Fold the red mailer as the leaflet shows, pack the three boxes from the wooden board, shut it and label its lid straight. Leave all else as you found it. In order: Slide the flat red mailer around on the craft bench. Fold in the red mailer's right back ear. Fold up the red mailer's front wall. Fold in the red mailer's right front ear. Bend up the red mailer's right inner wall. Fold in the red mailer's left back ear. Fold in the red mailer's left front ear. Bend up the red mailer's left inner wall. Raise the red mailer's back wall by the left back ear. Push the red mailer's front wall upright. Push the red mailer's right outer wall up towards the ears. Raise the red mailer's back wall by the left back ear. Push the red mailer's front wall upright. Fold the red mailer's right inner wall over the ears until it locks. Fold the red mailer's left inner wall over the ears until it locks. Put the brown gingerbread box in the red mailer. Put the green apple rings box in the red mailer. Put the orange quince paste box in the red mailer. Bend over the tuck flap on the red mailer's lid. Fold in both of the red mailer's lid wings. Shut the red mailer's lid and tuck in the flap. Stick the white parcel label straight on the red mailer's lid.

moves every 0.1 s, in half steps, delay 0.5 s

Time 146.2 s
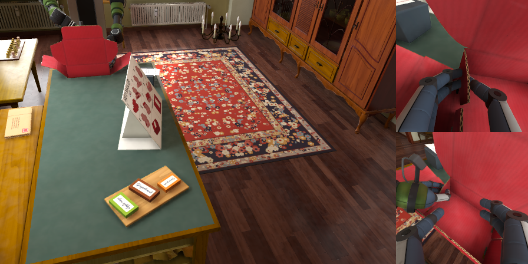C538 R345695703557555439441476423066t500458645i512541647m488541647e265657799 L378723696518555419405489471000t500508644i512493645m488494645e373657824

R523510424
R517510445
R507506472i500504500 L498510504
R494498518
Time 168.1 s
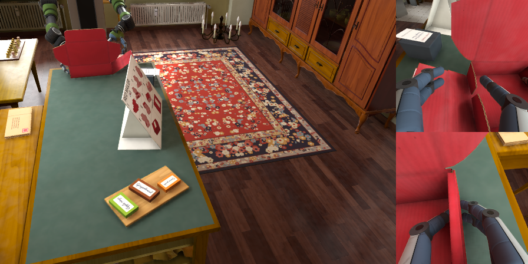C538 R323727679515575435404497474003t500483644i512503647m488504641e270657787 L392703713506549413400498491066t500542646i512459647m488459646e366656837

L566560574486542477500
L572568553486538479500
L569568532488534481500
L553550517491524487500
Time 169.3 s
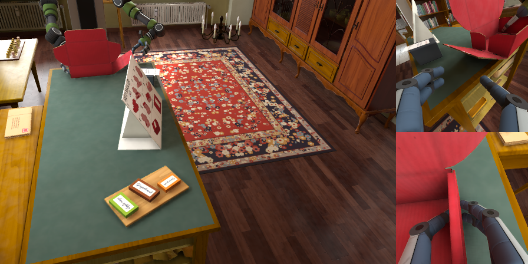C538 R323727679515575436404497474003t500483644i512503647m488504641e270657787 L418718740470534411413528540066t500542646i512459647m488459646e382657821

L504474412503492506500
L496456415507490511500
L485438424511486515500
L472430433512484519500
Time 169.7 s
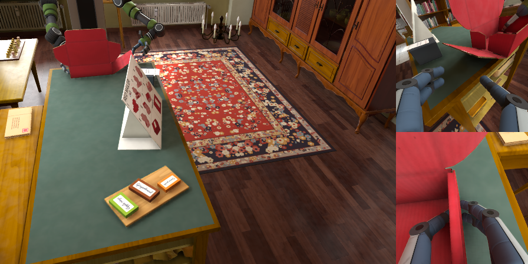C538 R323727679515575435404497474003t500483644i512503647m488504641e270657787 L418718739470534411413528540066t500542646i512459647m488459646e382657820

L457428440514480521500
L442434451516480522500
L432442458518480522500
L421454467518478522500
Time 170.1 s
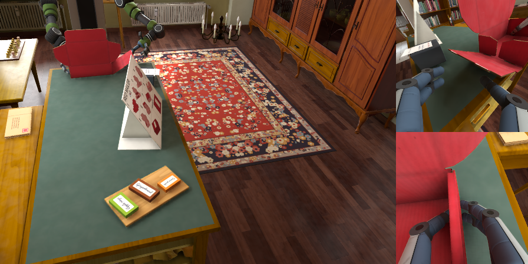C538 R323727679515575436404497474003t500483644i512503647m488504641e270657787 L419715726472535411411525538066t500542646i512459647m488459646e386656816

L412466472518476524500
L408478478518474526500
L405488479520474528500
L413500482519472530500
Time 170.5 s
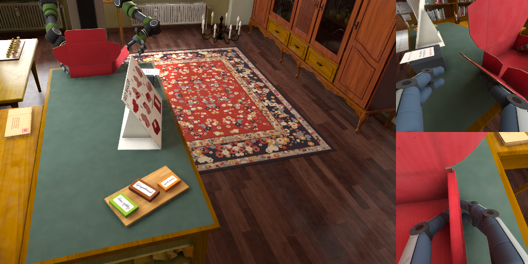C538 R323727679515575435404497474003t500483644i512503647m488504641e270657787 L412703715478540411405512529066t500542646i512459647m488459646e380657818

L423510485519470532500
Rt500528485i500473484m500489494 L435520488519468534500
L443526489517468534500
L449530487517466534500
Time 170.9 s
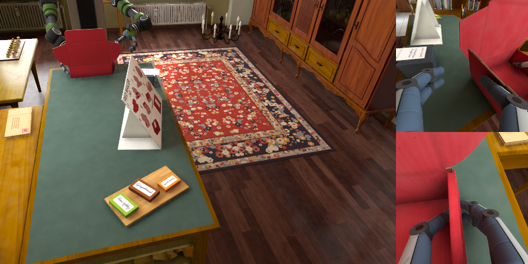C538 R323727679515575435404497474003t500483644i512503647m488504641e270657787 L401699711483546413402499519066t500542646i512459647m488459646e375657823

L455536486517466532500
L460544480520464528500t500503500
L464550473520464524500t500504500
L471556469521466516500
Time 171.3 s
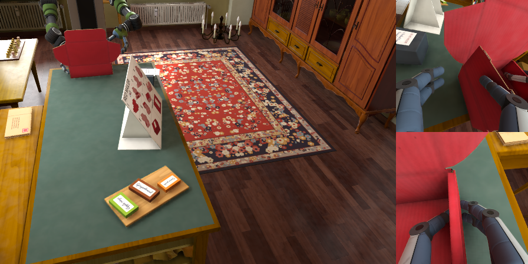C538 R323727679515575435403496474003t500483644i512503648m488504641e270657787 L387700708489554417402479500065t500541646i512459647m488459646e371657830

L476556472519470510500t500503500
L484542480
hold
L496508496502496500500
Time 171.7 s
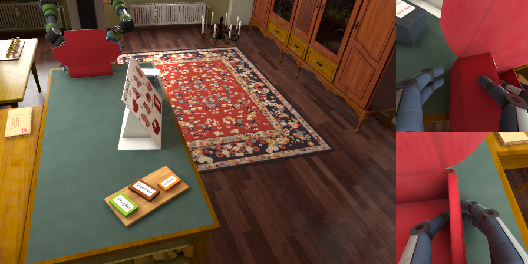C538 R323727679514575436403496474003t500483644i512503648m488504641e270657787 L381706705494561421409464479065t500541645i512459647m488459646e371657831

Lt500499500
L500500500
hold
L500502500502500498500t500496500i500504500m500504500
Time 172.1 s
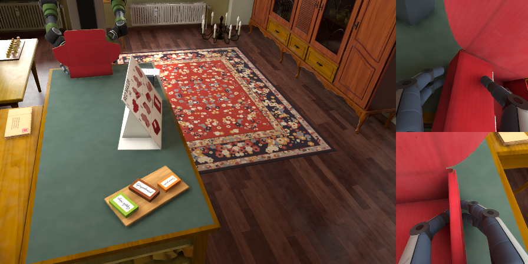C538 R323727679514575436403496474003t500483644i512503648m488504641e270657787 L377714701501568427415461463068t500544645i512459647m488459646e372657829

L499510492507502491500t500495500i500505500m500505500
L497520484512506483500t500495500i500505500m500505500
L500528480516510477500t500495500i500505500m500505500
L502532482518510474500t500500501i500505500m500505500
L505530486520510474500t500501500i500505500m500505500
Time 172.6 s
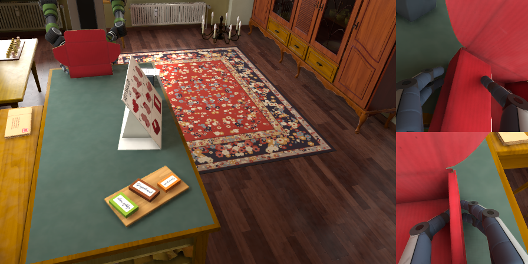C538 R323727679514575436403496474003t500483644i512503648m488504641e270657787 L377715701502568427416462461068t500544645i512459647m488459646e372657829

L507528493520510476500i500505500m500499500
L507526495520510480500i500505500
L508522497518510482500i500505500
L508520499516510483500i500505500
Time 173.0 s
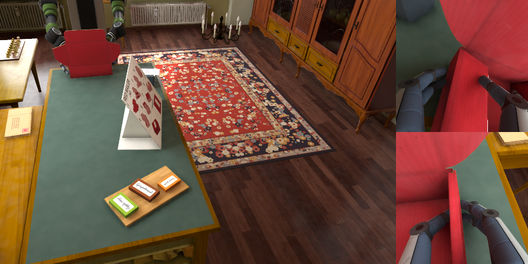C538 R323727679514575436403496474003t500483644i512503648m488504641e270657787 L377717699505572430413469462058t500539645i512464647m488464646e373657826

L510516499515510485500i500505500
L510514501513508489500i500505500
L510510501511504491500i500505500
L508514501509504493500i500505500
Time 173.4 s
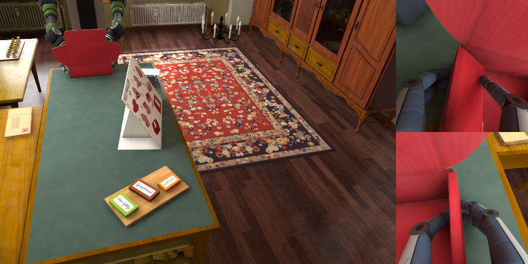C538 R323727679514575436403496474003t500483644i512503648m488504641e270657787 L378722697512578438407486465056t500541645i512470647m488465646e374657819

L506514501507504491500i500505500
L504512500i500505500
Li500505500
L502502500502502498500i500505500
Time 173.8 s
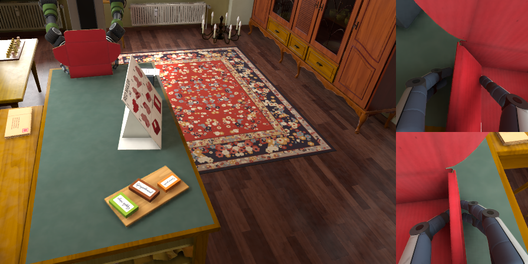C538 R323727679514575436403496474003t500483644i512503648m488504641e270657787 L379725697514581443405495469054t500541645i512475647m488465646e374657816

Li500501499
Lt500495500i500503499m500503500
Lt500491500i500505498m500506500
Lt500489499i500507498m500508499
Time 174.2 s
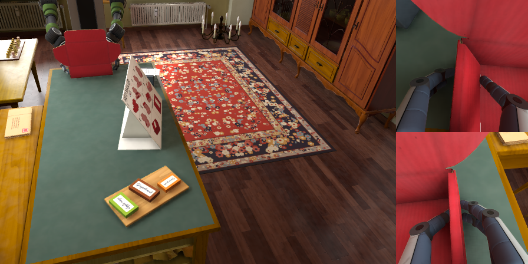C538 R323727679514575436403496474003t500483644i512503648m488504641e270657787 L380727697517583446404500471051t500541645i512482647m488465646e375657814

hold
Lt500491499i500511497m500507499
Li500512497
Lt500493499i500513497m500505500
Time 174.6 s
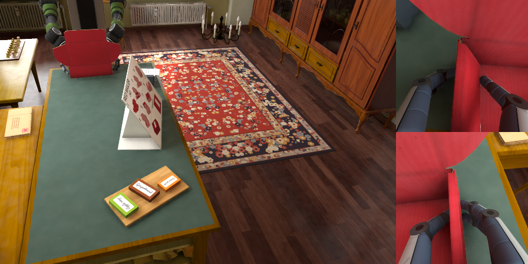C538 R323727679514575436403496474003t500483644i512503648m488504641e270657787 L381727697517583447404501471049t500540645i512483647m488466646e375657814

Lt500494499i500514497m500504500
Lt500494499i500514496m500504500
L496500502t500494499i500514495
Lt500491498i500516494m500505499
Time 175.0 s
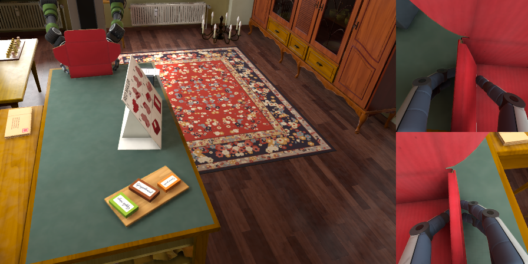C538 R323727679514575435403496474003t500483644i512503648m488504641e270657787 L381727697517583447404501471037t500533645i512484646m488473645e375657814

L500494502500500502500t500481494i500524489m500511496
L502490504498496504500t500472489i500530484m500518493
L504488504497488508500i500531484
L504490504495480514500t500475489i500535482m500514495
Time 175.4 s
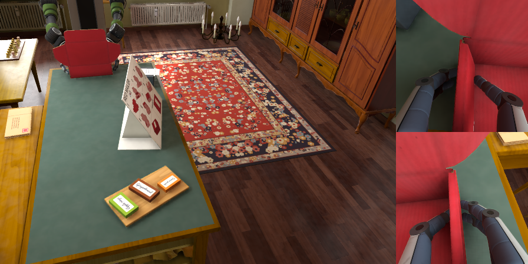C538 R323727679514575435403496474003t500483644i512503648m488504641e270657787 L381727697517583447404501471030t500530645i512486647m488479645e375657814

L500492502494474518500t500482493i500533483m500513495
L500496502494472520500i500532484m500513496
L500496502495478516500m500513495
Lm500513494
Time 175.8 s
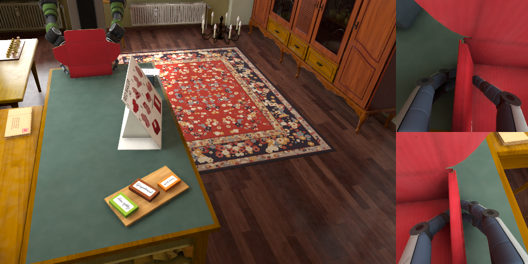C538 R323727679514575435403496474003t500483644i512503648m488504641e270657787 L381727697517583447404501470020t500524643i512488647m488487643e375657814

Li500528482m500514493
hold
hold
L496496500499508494500t500485494i500523486m500510495
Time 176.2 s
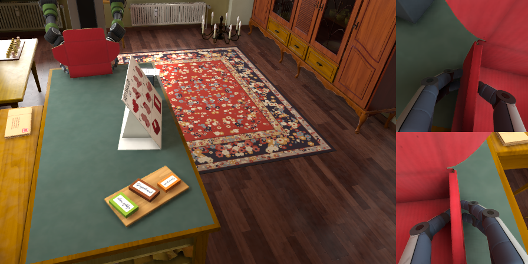C538 R323727679515575435404497474003t500484644i512503648m488504641e270657787 L382726698517583447410492457004t500514641i512496646m488491643e374657817

L498496502495514486500t500491497i500519489m500506497
L498498504494520477500t500496499i500516491m500503498
L498500504490524473500t500498501i500515493m500502499
L498506504488520475500t500500501i500513493m500501500
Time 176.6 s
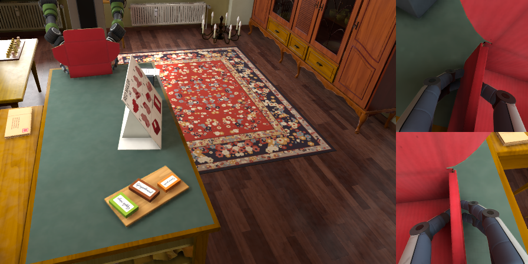C538 R323727679515575435404497474003t500484644i512503648m488504641e270657787 L383726698517583447412489454004t500515641i512497646m488492643e374657817

L496512504484516480500t500500501m500498501
L496518504481508486500t500498500i500517492m500499501
L496520504481504490500i500516493m500498502
L495520506485502493500t500499500i500515493
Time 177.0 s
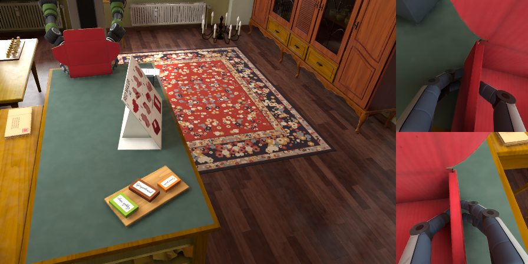C538 R323727679515575435404497474003t500484644i512503648m488504641e270657787 L383726698520581444408495460005t500516642i512496647m488492642e374657818

Rt500527486i500472483m500488494 Lt500495498i500512495m500499501
hold
Lt500495498m500499500
Lt500496499
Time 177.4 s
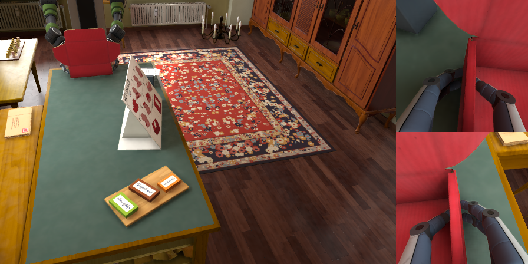C538 R323727679515575435404497474003t500484644i512503648m488504641e270657787 L383727698523574437406501467007t500518644i512495647m488491643e374657819

hold
hold
R502500500496500500500t500523489i500476486m500492496 L496508502492500499500t500493497i500513494m500502499
R500498500500500500500t500519492i500479488m500495497 L500500500498500502500t500492497i500514494m500503499
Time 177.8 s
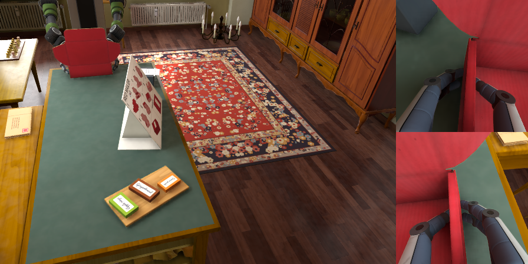C538 R323727679515575435403497474003t500483644i512503648m488504642e270657787 L383727698523574437406502467008t500518644i512496648m488490644e374657819

R502494498t500517493i500481489m500496498 L500494500498500500500t500491497m500503499
R504488496t500515495i500482491m500498499 L504488496
R517488488t500514495i500483492m500498499 L515488487494502497500
R530488479496502500500t500513495i500484492m500499499 L530488475i500514493m500501500
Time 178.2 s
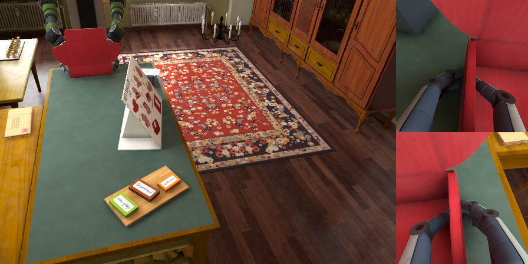C538 R323727679515575435403496474003t500483644i512503648m488504642e270657787 L383727698524574437405503468008t500518644i512496648m488489644e374657819

R545494468t500512495i500485492 L546492462
R556496457t500511496i500485493 L557496451498504498500
R563498451500502500500m500499500 L563498446
R565498450500504500500 L568498442498504498500
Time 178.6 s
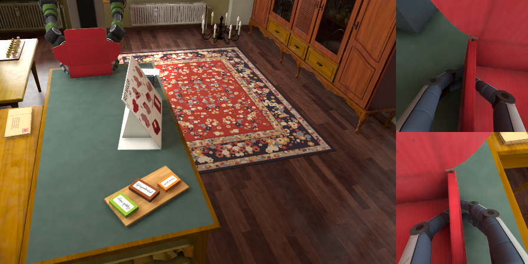C538 R324726678514576436403497474004t500483645i512503648m488505642e270657787 L384726697523575439406502467006t500518644i512496648m488492643e374657819

R560498453t500510496i500485493 L563498446500504500500
R554500459 L557500453500504500500
R539504471i500486493 L539504467
R523510486500500500500 L524510482
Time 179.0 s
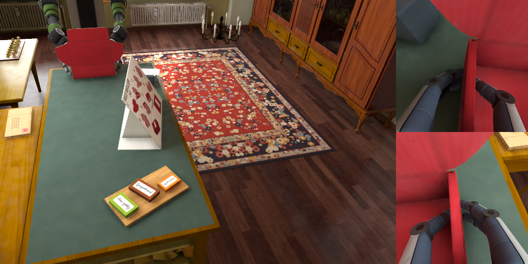C538 R331726672514575435403496475005t500483645i512504648m488506642e274655779 L392726691523575437405502469006t500518644i512496648m488493643e376656811

R509510495 L511510493
hold
L500504500
hold
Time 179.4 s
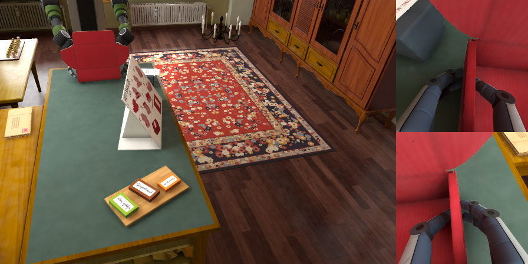C538 R340726666512575435403496477005t500483645i512504648m488506642e279653772 L400726683521575437405502470006t500518644i512496648m488493643e380654802

hold
hold
R500498502500500500500 L500498502500500500500
hold
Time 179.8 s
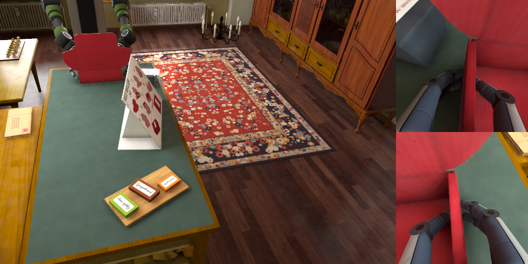C538 R342727664512575435403496478005t500483645i512504648m488506642e281652768 L402727682521575438404502470006t500518644i512496648m488493643e382653798

hold
hold
hold
Rt500509497i500487494m500498499 Lm500501500
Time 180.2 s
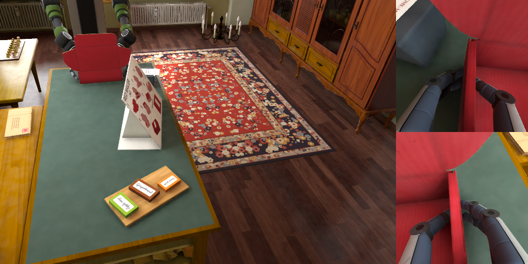C538 R342727664512576436403496478005t500483645i512504648m488506642e281651767 L402727681521576438405502470006t500518644i512496648m488493643e382653797

R498500502t500504499i500494498m500499500 L498500502t500496499i500507497
Rt500499500i500501500m500501500 Lt500501500i500499500m500499500
Rt500499500i500502500m500502500 Lt500502500i500498500m500498500
Rt500498499i500503499m500503500 Lt500503500i500497500m500496500
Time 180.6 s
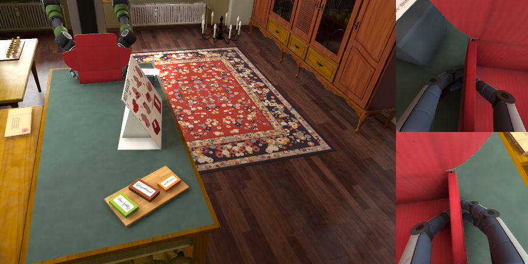C538 R342727664512576436403497478005t500483645i512504648m488506642e281652767 L402727681521576439405502470006t500518644i512496648m488493643e382653797

Rt500497500i500504500m500504501 Lt500504500i500497499m500495500
Rt500491500i500512499m500511502 Lt500510501i500488499m500489502
Rt500481500i500526499m500521503 Lt500513501i500478499m500484503
Rt500476500i500527499m500529503 Lt500509501m500486502
Rt500473500i500533499m500532502 Lt500502500m500490501
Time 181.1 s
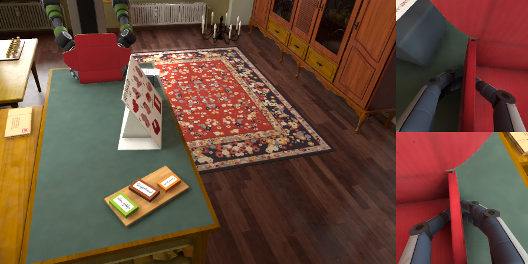C538 R342727664512576436403497478008t500481645i512506648m488507642e281651767 L402727681521576438405502470009t500519644i512494648m488492643e382653797

Rt500473500i500531499m500532501 Lt500497501m500495501
Ri500524499 Li500499500
Rt500492500 Lt500498500
Rt500500501 Lm500499500
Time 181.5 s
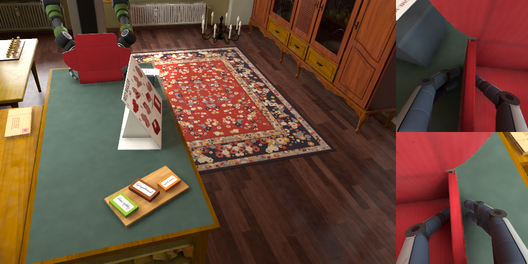C538 R342727664512576436403497477027t500472645i512516647m488517644e281651767 L402727681520576438404502470027t500528645i512485647m488483645e382653797

Rt500502500i500502500
hold
Lt500501500
hold
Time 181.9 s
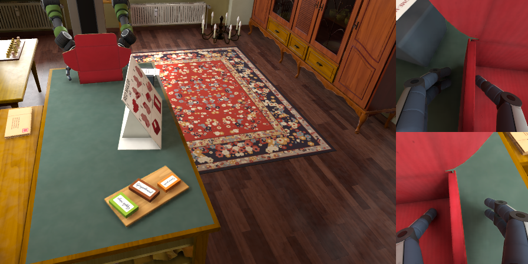C538 R342727664512576436403497478095t500441645i512553647m488553647e281651767 L402727681520576438404502471040t500529646i512472647m488473647e382653797

hold
R500486504496500500500 L498486504496500498500
R497464510 L497464508
R497440516 L497440514
R494420520 L496420518
R491404529 L491406529498500500500
R486390539 L488392541
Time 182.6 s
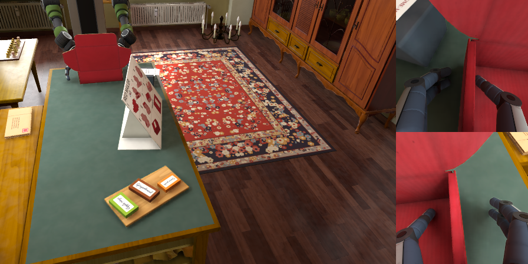C538 R342727664512576436403496478100t500441645i512558646m488558647e281652767 L402727681520576438404502471040t500529645i512472647m488472647e382653798

R476394548 L483386557
R459408551502500500500 L479386574
R445428551504498500500 L476396584
R435440552506498501500 L476410584
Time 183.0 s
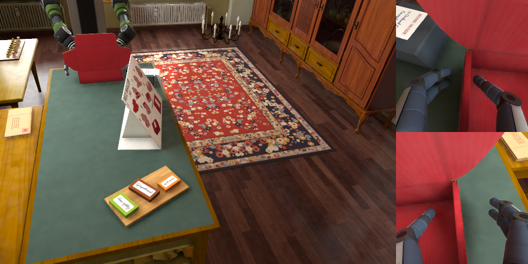C538 R341716666512575435403496478100t500441645i512558646m488558647e278654774 L402717684521575437404502471040t500529645i512472647m488472647e380655804

R424444557508498501500 L480434566
R414440564508498501500 L488460539
R410438566508498501500 L494482518
R412440564508498501500
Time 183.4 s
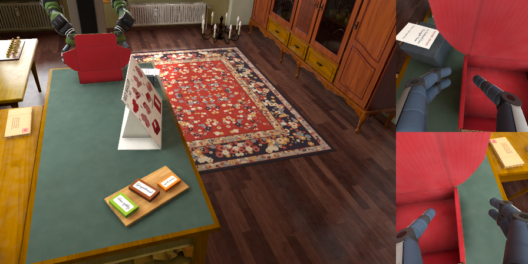C538 R336701674512576436403497477100t500441645i512558646m488558647e273656783 L399699694521575437404502471040t500529645i512472647m488472647e376657816

R418444559508500501500
R422446557508500501500
R418444561508500501500
R412438566510498501500
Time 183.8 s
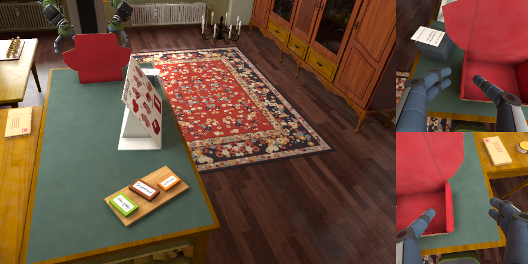C538 R324692683513578439403497476100t500441645i512558646m488558647e268657793 L397691702521575437404502471040t500529645i512472647m488472647e374657823

R409438568510498501500
R414440564508498501500
R420446559508498501500
R425448555508498501500
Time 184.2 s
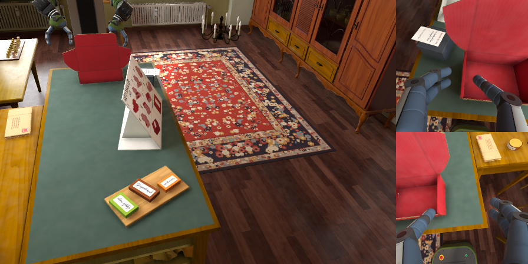C538 R311684692514581443403499475100t500441645i512558646m488558647e265657802 L397691702521575437404502471040t500529645i512472647m488472647e374657823

R440458545
hold
R483488514
hold
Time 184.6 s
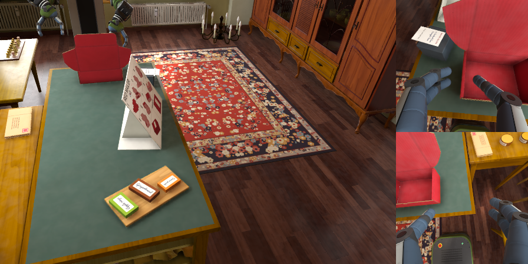C538 R299675701514583446403500474100t500441645i512558646m488558647e265657808 L396691702521575437404502471040t500529645i512472647m488472647e374657823

hold
hold
hold
hold
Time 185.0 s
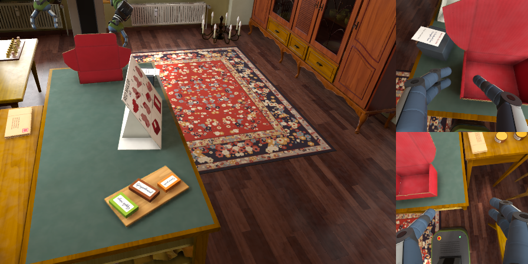C538 R290669708515585449404500473100t500441645i512558646m488558647e267656811 L396691702521575437404502471040t500529645i512472647m488472647e374657823

R498498502
hold
hold
R498498504
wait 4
B500502500
B501506499
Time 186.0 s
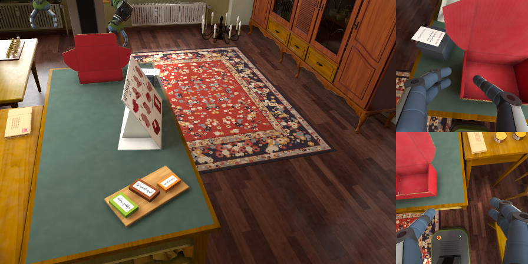C538 R290669708514585449404500473100t500441645i512558646m488558647e267656811 L396691702521575437404502471040t500529645i512472647m488472647e374657823

B502512498
B503518497
B504524497
B505531495
B506539494
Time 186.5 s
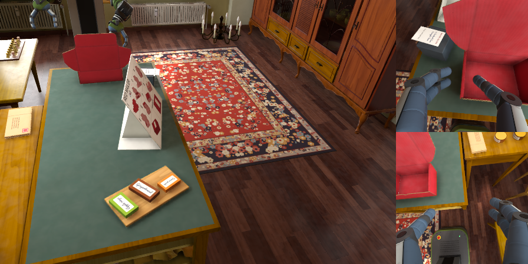C538 R290669708514585449404500473100t500441645i512558646m488558647e268656812 L397691702521575437404502471040t500529645i512472647m488472647e375657824

B506545494
B507547494
B508551493
B509554492
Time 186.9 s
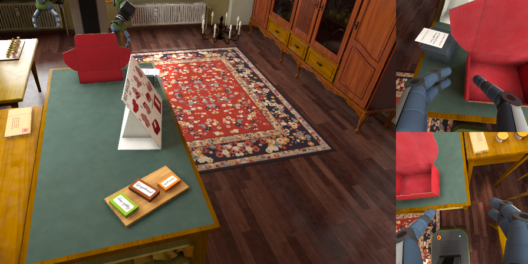C538 R294669709514585449403500474100t500441645i512558646m488558647e273656812 L401691701521575437404502471040t500529645i512472647m488472647e380657824

B510557490
B511560490
B511564490
B511568490
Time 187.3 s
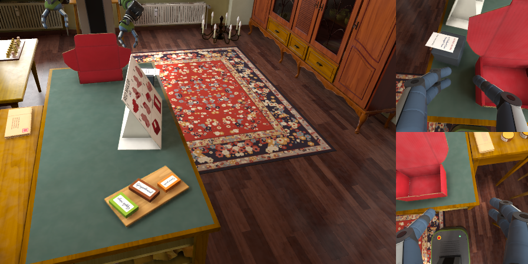C538 R312668713513584448403500476100t500441645i512558646m488558647e294656817 L419690703519574436404502473040t500529645i512472647m488472647e403657825

B511571489
B512574489
B512575489
B513576488
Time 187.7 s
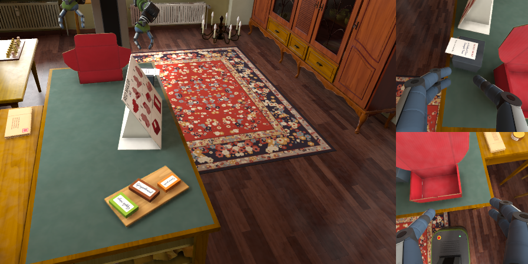C538 R330669714512585448402500478100t500441645i512558646m488558647e313656819 L437690702518575436403502476040t500529645i512472647m488472647e421657824

B514578485
B513580489
B511576491
R485508493 B511573490
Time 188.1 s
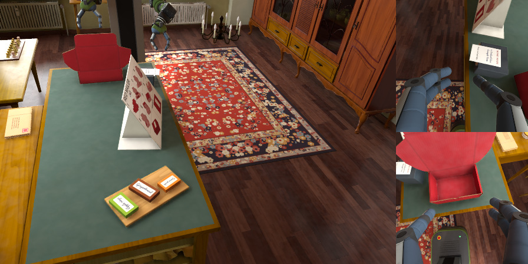C538 R357669717510585448402500481100t500441645i512558646m488558647e342656822 L463690702516575435402502478040t500529645i512472647m488472647e450657824

B512569489
B512568489
B512566489
B511564490
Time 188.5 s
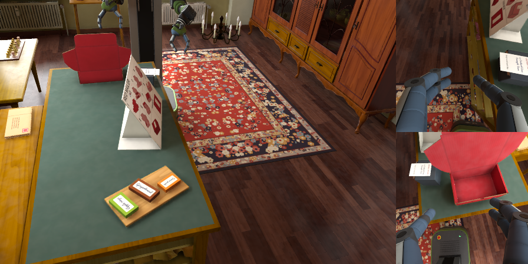C538 R387668719508585447401499484100t500441645i512558646m488558647e374656825 L492691700513575435402501482040t500529645i512472647m488472647e481657824

B510561491
B509557492
B508552492
B508547493
